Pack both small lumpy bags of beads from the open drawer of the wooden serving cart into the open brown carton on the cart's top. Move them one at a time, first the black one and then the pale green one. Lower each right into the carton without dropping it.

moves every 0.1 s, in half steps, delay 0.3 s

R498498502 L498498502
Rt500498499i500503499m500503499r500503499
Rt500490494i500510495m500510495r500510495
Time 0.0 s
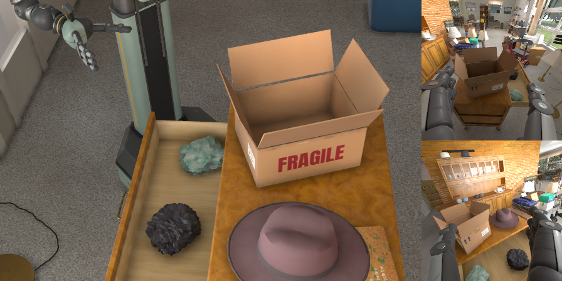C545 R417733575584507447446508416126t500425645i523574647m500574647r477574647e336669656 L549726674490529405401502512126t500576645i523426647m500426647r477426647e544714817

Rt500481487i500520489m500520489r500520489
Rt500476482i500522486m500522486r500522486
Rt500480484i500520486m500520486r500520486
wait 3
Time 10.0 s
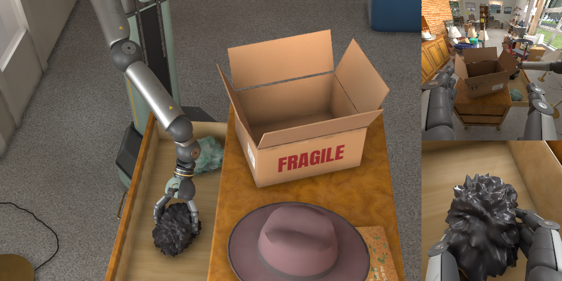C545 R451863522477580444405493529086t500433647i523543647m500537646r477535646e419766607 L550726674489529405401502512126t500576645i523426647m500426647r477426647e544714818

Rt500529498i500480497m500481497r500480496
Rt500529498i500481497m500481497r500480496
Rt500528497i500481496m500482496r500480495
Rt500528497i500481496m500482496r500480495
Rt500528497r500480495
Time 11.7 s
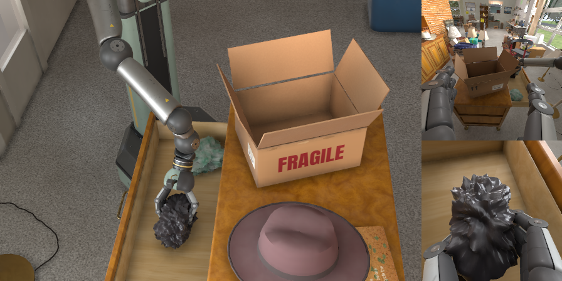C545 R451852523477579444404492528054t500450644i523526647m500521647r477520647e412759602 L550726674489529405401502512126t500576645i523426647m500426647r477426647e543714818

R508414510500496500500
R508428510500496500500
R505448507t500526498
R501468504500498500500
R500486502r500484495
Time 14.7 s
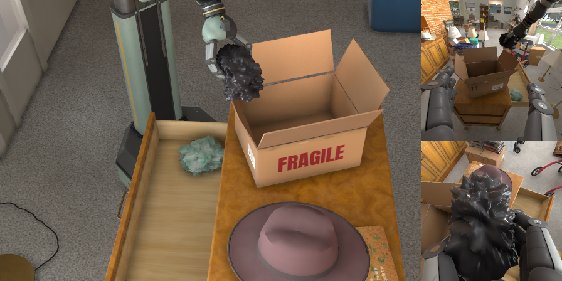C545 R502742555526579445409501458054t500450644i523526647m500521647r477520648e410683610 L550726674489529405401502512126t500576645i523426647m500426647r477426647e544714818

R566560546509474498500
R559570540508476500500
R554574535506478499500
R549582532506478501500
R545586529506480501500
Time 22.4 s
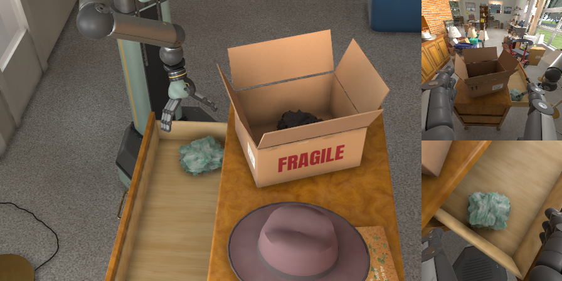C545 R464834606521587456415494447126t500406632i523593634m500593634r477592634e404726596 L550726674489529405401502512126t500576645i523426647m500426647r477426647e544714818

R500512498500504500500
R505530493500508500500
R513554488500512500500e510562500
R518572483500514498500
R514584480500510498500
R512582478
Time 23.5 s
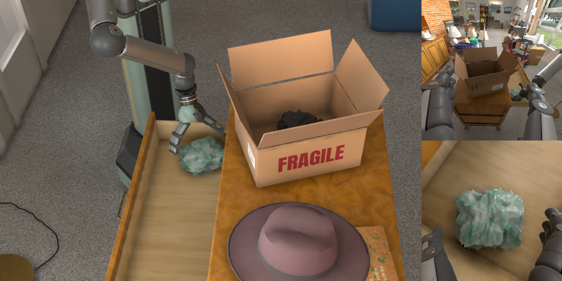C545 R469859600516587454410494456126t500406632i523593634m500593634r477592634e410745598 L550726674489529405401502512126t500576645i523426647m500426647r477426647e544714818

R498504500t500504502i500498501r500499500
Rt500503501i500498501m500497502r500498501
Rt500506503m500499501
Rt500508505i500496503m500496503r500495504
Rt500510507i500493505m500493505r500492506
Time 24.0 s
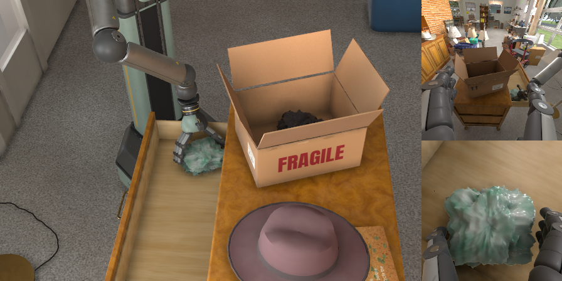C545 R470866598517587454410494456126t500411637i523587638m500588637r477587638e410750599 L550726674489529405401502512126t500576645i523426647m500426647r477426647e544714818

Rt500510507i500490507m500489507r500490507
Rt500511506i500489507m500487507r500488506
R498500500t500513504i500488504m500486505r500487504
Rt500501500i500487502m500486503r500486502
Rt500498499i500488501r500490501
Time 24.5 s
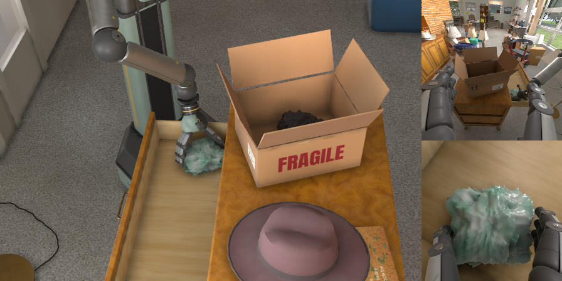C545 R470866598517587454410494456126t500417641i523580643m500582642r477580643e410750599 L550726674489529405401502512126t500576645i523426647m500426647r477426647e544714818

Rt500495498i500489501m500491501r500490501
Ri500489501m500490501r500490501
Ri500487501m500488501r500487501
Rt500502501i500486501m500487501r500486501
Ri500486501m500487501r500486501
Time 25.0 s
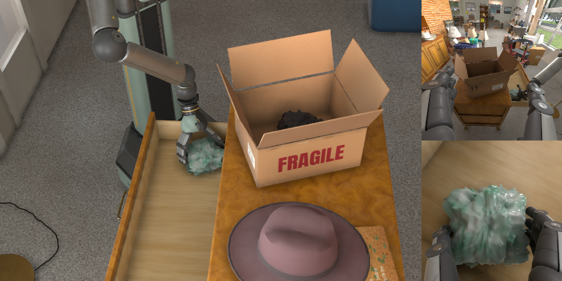C545 R470866598516587454410494456126t500415640i523567646m500568646r477567646e410750599 L550726674489529405401502512126t500576645i523426647m500426647r477426647e544714818

Ri500486501m500487501r500486501
Ri500487500m500488500r500487500
Ri500487500m500488500r500487500
Ri500488500m500489500r500488500
Ri500487500m500488500r500487500
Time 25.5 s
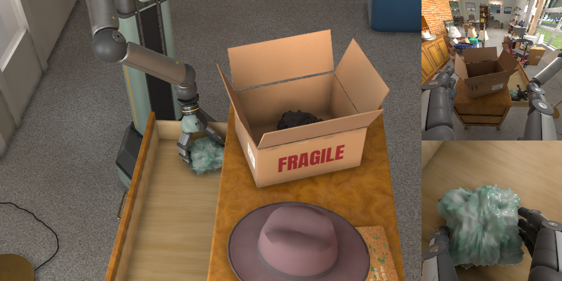C545 R470866598517587454410494456124t500412638i523553647m500553647r477554646e410750599 L550726674489529405401502512126t500576645i523426647m500426647r477426647e544714818

Ri500488500m500488500r500500501
Ri500488500m500488500r500502500
Ri500501500m500488500
Rt500518510i500498500m500499500r500497500
Rt500528513i500493500m500494499r500490500
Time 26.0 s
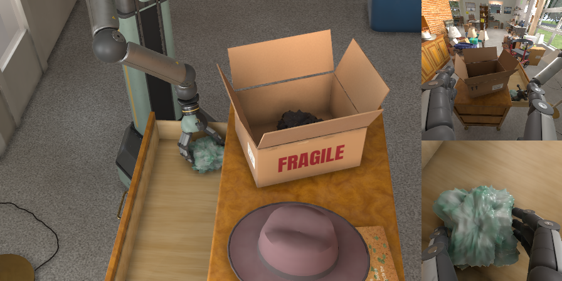C545 R470866598517587454410494456114t500410637i523544647m500542647r477548647e410750599 L550726674489529405401502512126t500576645i523426647m500426647r477426647e544714818

Rt500537514i500486499m500489498r500485500
Rt500537511i500484498m500485497r500484499
Rt500533508m500487498
Rt500530506i500486498m500488498r500488499
Rt500531503i500483498m500485498r500485499
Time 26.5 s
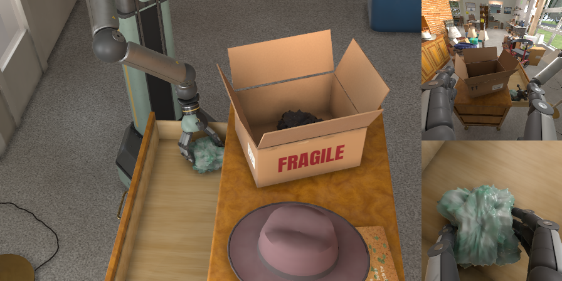C545 R471865598517587455410495456099t500423644i523543647m500540647r477545647e410750599 L550726674489529405401502512126t500576645i523426647m500426647r477426647e544714818

Rt500532501i500482498m500484498r500484499
Rt500532500i500481498m500483498r500484498
Rt500531499i500481497m500482497r500483498
Rt500531499i500481497m500482497r500483498
Rt500530498i500481497m500482497r500483498
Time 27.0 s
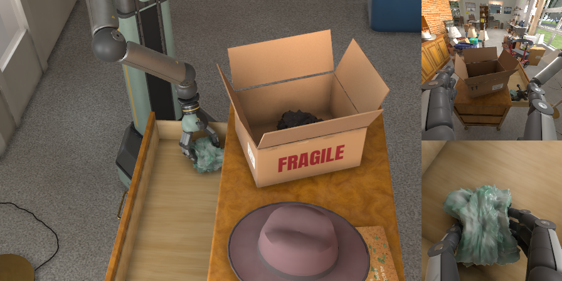C545 R471865598517587455410495456079t500437647i523536646m500534646r477537646e410749599 L550726674489529405401502512126t500576645i523426647m500426647r477426647e544714818

Rt500530497i500482496m500482496r500483497
Rt500529497i500482496m500482496r500483497
Rt500529497i500483496m500482496r500483497
Rt500529497i500483496r500483497
Ri500483496m500483496
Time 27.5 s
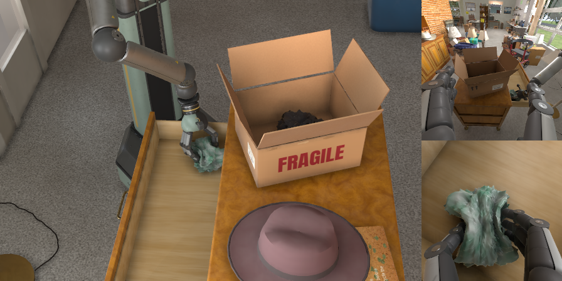C545 R471865598517587454410495456063t500445645i523527646m500526646r477530646e410749599 L550726674489529405401502512126t500576645i523426647m500426647r477426647e544714818

Rt500528498i500483496r500484497
R496504501t500528497m500483495
R494494501t500529497i500483495r500484496
R492478500498500500500m500483495r500484496
R490454498r500484496
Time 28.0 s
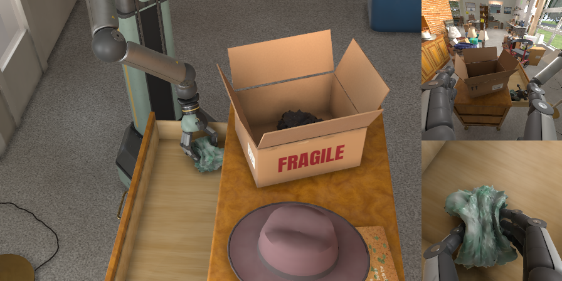C545 R470865598517587454410494456057t500448645i523524647m500523647r477527646e410749599 L550726674489529405401502512126t500576645i523426647m500426647r477426647e544714818

R488430498498500498500i500483495
R484414499496498497500
R482408499t500529497m500483495
R484404497496498499500
R487406495r500484496
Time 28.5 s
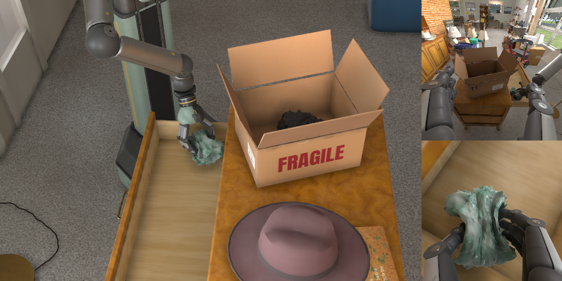C545 R468854597518587453410495456056t500448645i523523647m500522647r477525647e406744597 L550726674489529405401502512126t500576645i523426647m500426647r477426647e544714818

R488414498498500500500e484446497
R490424498498498500500e486448499
R492446498498498500500i500483495
R494464499
R496482499
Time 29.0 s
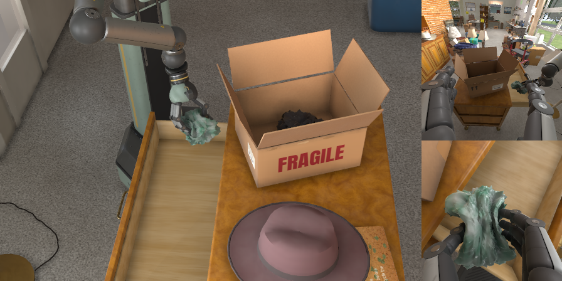C545 R465829596519585451411494455055t500448645i523522647m500521647r477525647e399729595 L550726674489529405401502512126t500576645i523426647m500426647r477426647e544714818

Rt500530497
hold
hold
R496480501498500498500
R496458501
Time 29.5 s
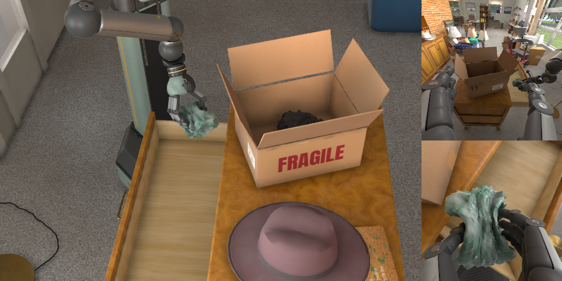C545 R464823596520585451411494454055t500448645i523522647m500521647r477525647e396724595 L550726674489529405401502512126t500576645i523426647m500426647r477426647e544713818

R494434499498498498500
R493418496498498498500e482430511
R493402496496498497500e486402520
R494394497496496499500e477408524
R497392495496496499500e469422524
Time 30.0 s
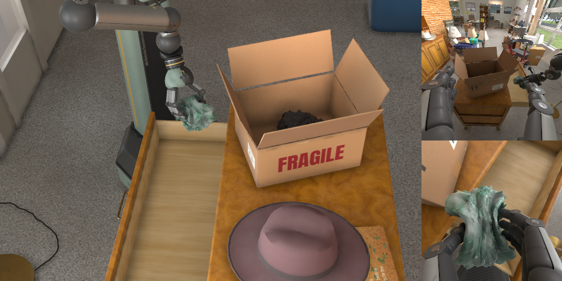C545 R463812595521584450412495453055t500448645i523522647m500521647r477525647e394720596 L550726674489529405401502512126t500576645i523426647m500426647r477426647e544713818

R499394494496496499500e468420530
R502392490496496499500e469428533
R506394491496496499500e470432537
R512394490496494499500e476434540
R518392489496494499500e481446537
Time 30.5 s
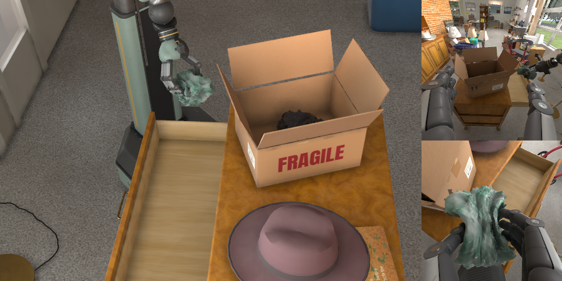C545 R463784593524582448413494450055t500448645i523522647m500521647r477525647e386695602 L550726674489529405401502512126t500576645i523426647m500426647r477426647e544714818

R527396489496492499500e490456533
R533402486498492502500e501450537
R546408483498492502500e518452534
R559416481496490501500e534464525
R574434478498488502500e552476516
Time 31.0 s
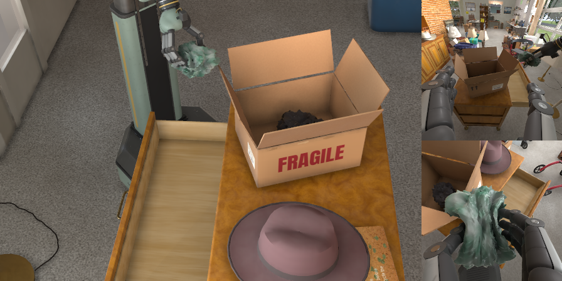C545 R469755590527580447417492445055t500448645i523522647m500521647r477525647e380679612 L549726674489529405401502512126t500576645i523426647m500426647r477426647e544714818

R584454476499486504500e569484510
R593482473499486504500e585494502
R597508472499488504500e593510496
R591530473501490506500e594528490
R582548475503490507500e590536489
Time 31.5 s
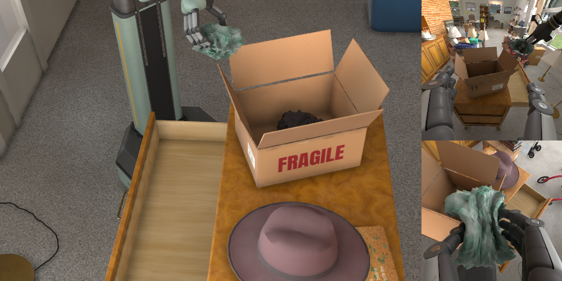C545 R489738584530581449423489437055t500448645i523522647m500521647r477525647e391670619 L550726674490529405401502512126t500576645i523426647m500426647r477426647e544714818

R574562476503490505500e584540490
R566570476501492504500e577544493
R560578477501492504500e575548494
R553584478503494505500
R547588479504494503500
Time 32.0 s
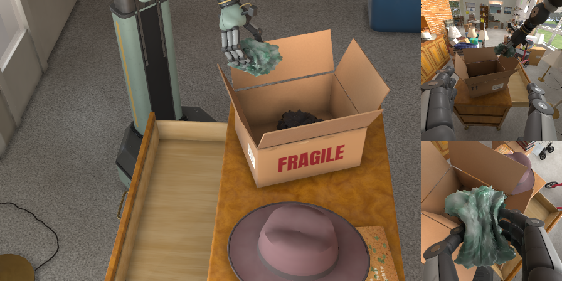C545 R513750577530584454431486429055t500448645i523522647m500521647r477525647e416677617 L550726674490529405401502512126t500576645i523426647m500426647r477426647e544714818

R541590479504494503500
R534596480503496505500
R528596481503496505500
R522598484504496503500
R516598483504498503500
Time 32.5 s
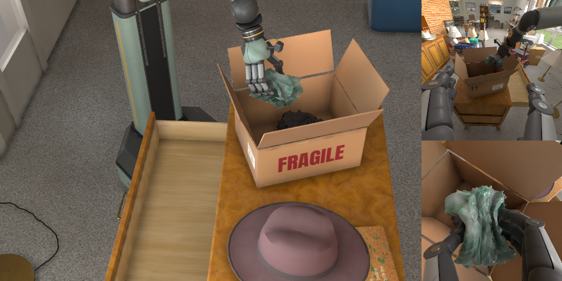C545 R528775571528587459436485425055t500448645i523522647m500521647r477525647e434691616 L550726674490529405401502512126t500576645i523426647m500426647r477426647e544714818

R511600484504498503500
R505598483504498501500e529588499
R499592485504498501500
R494584487
R494570491502498500500
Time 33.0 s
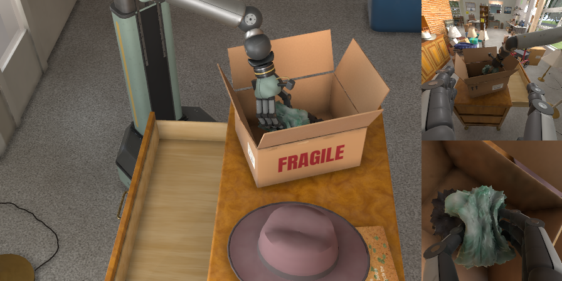C545 R534803566525589463438485423055t500448645i523522647m500521647r477525647e447711617 L550726674490529405401502512126t500576645i523426647m500426647r477426647e543714818

R491560494
R492550498502500502500t500529497m500483494r500484495
R494546501501500504500t500528497i500483495m500483495
R497534504t500517501i500496500m500497500r500497500
R498524508t500497503i500523502m500524502r500522502
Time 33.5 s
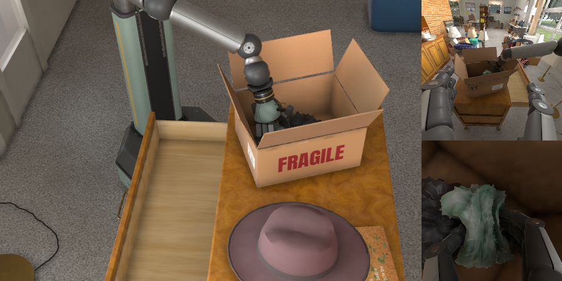C545 R533821562526590466439488422053t500450644i523522647m500521647r477525647e450727617 L549726674489529405401502512126t500576645i523426647m500426647r477426647e544714818

Rt500485501i500537499m500535501r500536500
R495496505t500487500i500536496m500533498r500534497
Rt500488499i500529494m500530494r500528495
R496498501t500489498i500514497m500518495r500514497
Rt500490498i500503500m500507498r500503499
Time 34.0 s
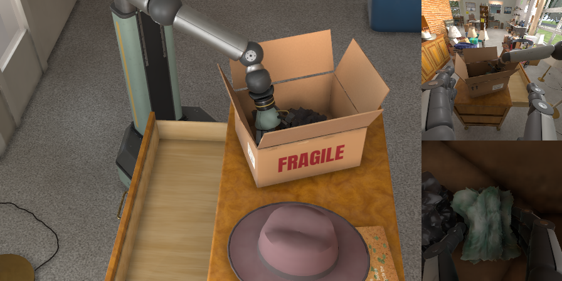C545 R533827563525591466439488422093t500439646i523550649m500550650r477552649e452732618 L550726674489529405401502512126t500576645i523426647m500426647r477426647e543714818

Rt500492497i500497501m500498500r500497500
Rt500494498m500496501r500496501
Rt500497499
hold
Rt500501500
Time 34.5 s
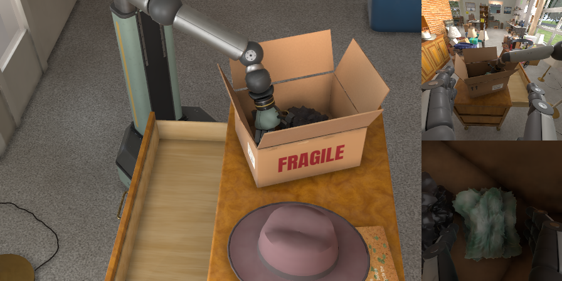C545 R533827563525591466439487422123t500428644i523567646m500568646r477567646e452732618 L550726674489529405401502512126t500576645i523426647m500426647r477426647e544714818

R496492501t500502500
R497480506t500503501
R498460510498500498500t500503501
R501438515497500495500t500503501
R502422519497500495500t500503501
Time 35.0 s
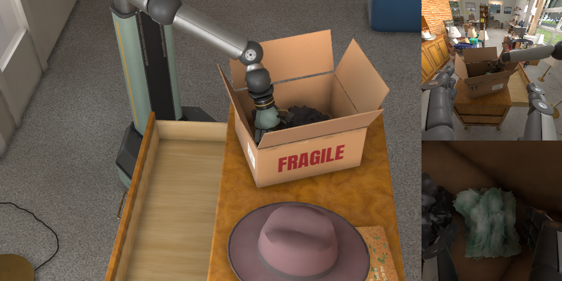C545 R533826563525591466439487422121t500428644i523567646m500566646r477566647e452731618 L550726674489529405401502512126t500576645i523426647m500426647r477426647e544714818

R504408521497498493500t500503501
R508400522496498491500
R513398519494498487500
R515400517495498485500
R516400513493498482500
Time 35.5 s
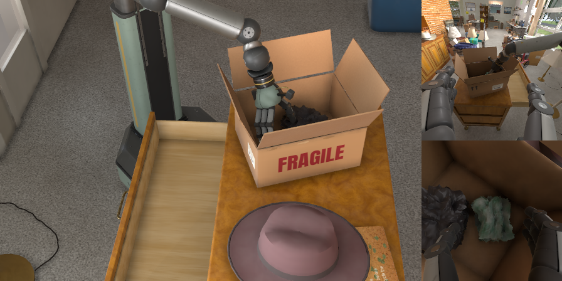C545 R535806567529588463439488422118t500431645i523567646m500566646r477566647e446718614 L550726674489529405401502512126t500576645i523426647m500426647r477426647e543714818

R514398511492498480500
R505398505494498478500
R492398498496498479500t500497500i500503500m500503500r500503500
R471404492497500485500t500493500i500506500m500506500r500507500
R456408493500500490500t500491498i500508499m500508499r500509499
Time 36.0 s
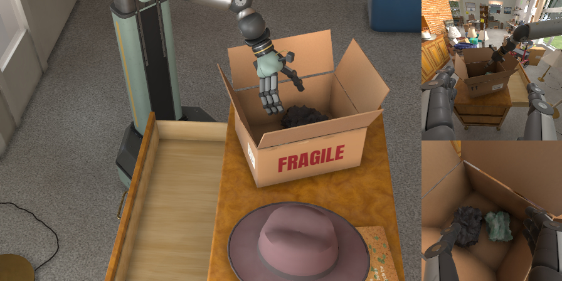C545 R540779571544580458439492421117t500432645i523567646m500566646r477566647e437702613 L550726674489529405401502512126t500576645i523426647m500426647r477426647e544714818

R450416496503500494500t500491497i500508498m500509498r500509498
R454430497504500499500t500494498
R467450500
R480470500502500502500
R492488500i500501500
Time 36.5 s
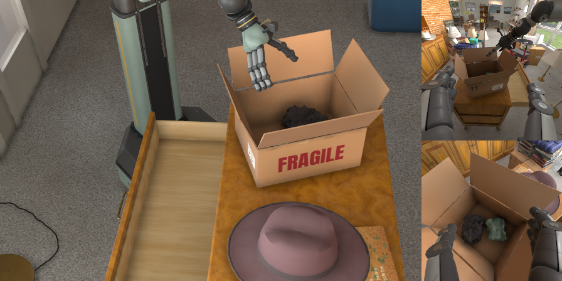C545 R531754569552574458438498421126t500423644i523575645m500576645r477576645e420690610 L549726674489529405401502512126t500576645i523426647m500426647r477426647e544714818

hold
hold
hold
hold
R496498501
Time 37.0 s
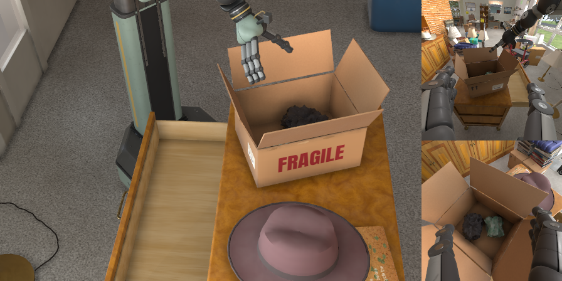C545 R528749569551575459439498421126t500420643i523578644m500578645r477578645e416687610 L550726674489529405401502512126t500576645i523426647m500426647r477426647e544714818

R496498501
R494498501
hold
hold
hold
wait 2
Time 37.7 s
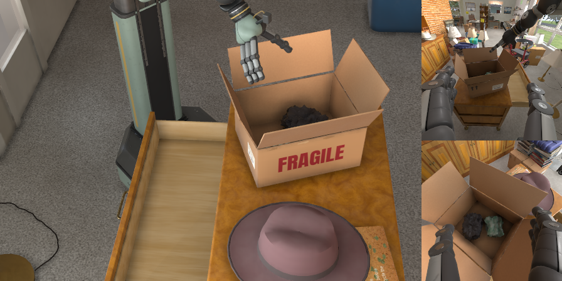C545 R527749569551575459438498421126t500420643i523578644m500578645r477578645e416686610 L550726674489529405401502512126t500576645i523426647m500426647r477426647e544714818

hold
hold
hold
hold
hold
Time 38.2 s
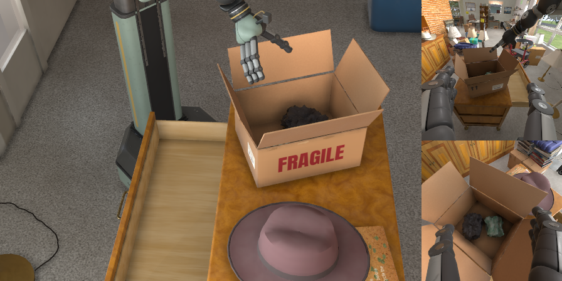C545 R527749569551575459438498421126t500420643i523578644m500578645r477578645e416686610 L550726674489529405401502512126t500576645i523426647m500426647r477426647e544714818

hold
hold
hold
hold
hold
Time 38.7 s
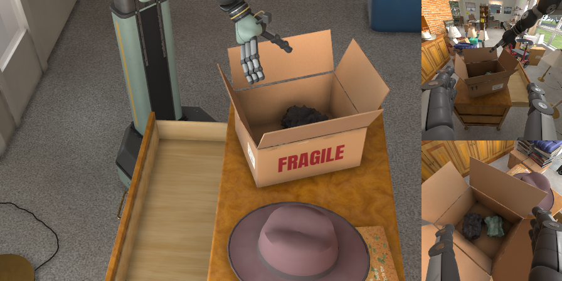C545 R527749569551575459438498421126t500420643i523578644m500578645r477578645e416686610 L550726674489529405401502512126t500576645i523426647m500426647r477426647e544714818

done
